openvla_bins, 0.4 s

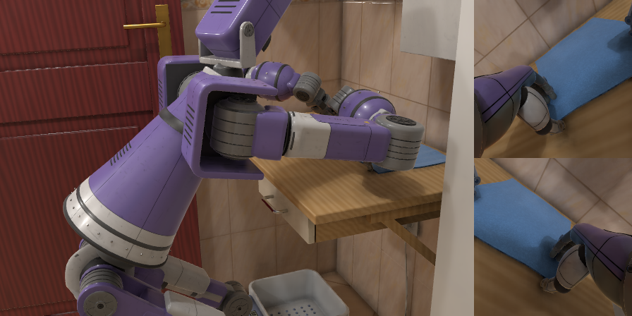R 389 17 1329, 12 93 35, 95 -21 24, 43, tips 15 18 124, 21 76 125, 4 76 125, -12 76 122. L 330 -41 1507, 10 93 34, -95 20 -24, 43, tips 15 -18 124, 21 -76 125, 4 -76 125, -12 -77 122. Base. Camera 1268, -5 -94 -33

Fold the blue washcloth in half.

129 127 128 128 128 128 69 128 140 125 128 121 127 128 125 127 128 123 128 130 127 129 128 128 128 68 128 116 125 128 134 127 128 131 127 128 133 128 128 128 128
